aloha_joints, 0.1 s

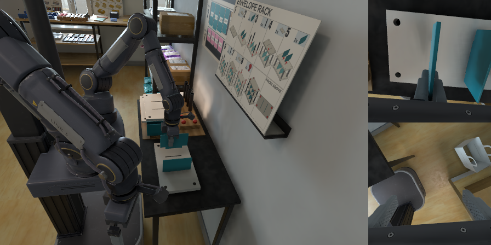R joints 16 -11 -30 121 -23 56 -17, 209 -452 241, 0 0 -100, -33 -95 0, 110. L joints -34 50 1 104 -28 41 59, 385 -33 113, 0 1 -100, 2 -100 -1, 3. Torso joints 517. Base. Camera 250 -751 772, 21 78 -59, 98 -19 9
[-0.590, 0.876, 0.024, 1.818, -0.482, 0.715, 1.036, 0.03, 0.284, -0.196, -0.530, 2.103, -0.403, 0.980, -0.299, 1.00, 0.517, 0.000, 0.000, 0.000]

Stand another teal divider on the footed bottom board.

[-0.596, 0.933, 0.008, 1.807, -0.495, 0.663, 1.053, 0.00, 0.284, -0.197, -0.530, 2.104, -0.403, 0.981, -0.300, 1.00, 0.517, 0.000, 0.000, 0.000]
